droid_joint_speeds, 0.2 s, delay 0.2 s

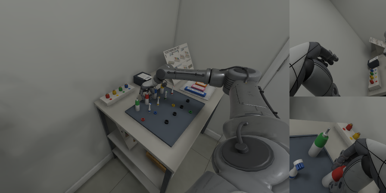R joints 52 78 -57 98 102 -46 -24, 658 -395 57, 2 2 -100, 66 75 2, 22, tips 15 28 134, 26 67 136, 7 67 136, -11 43 71. L joints 42 31 24 133 79 -93 4, 561 225 369, 42 -51 -75, -44 61 -66, 104, tips 9 10 133, 25 -112 135, 6 -113 135, -11 -113 131. Torso joints 679. Base. Head -32 37. Camera 129 -47 551, 67 -42 -61, -53 -85 0

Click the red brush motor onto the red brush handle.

[0.05, 0.05, 0.04, 0.04, 0.03, -0.07, 0.04, 0.95, 0.000, 0.000, 0.000, 0.000, 0.000, 0.000, 0.000, 0.000, 0.000, 0.000, 0.000, -0.008, 0.00, 0.00, 0.00, 0.00, 0.00, 0.00, 0.00, 0.00, 0.000, 0.000, 0.000, 0.000, 0.000, 0.000, 0.000, 0.000, 0.000, 0.000, 0.000, 0.000, 0.000, 0.000, 0.000, 0.00, 0.00, 0.00]
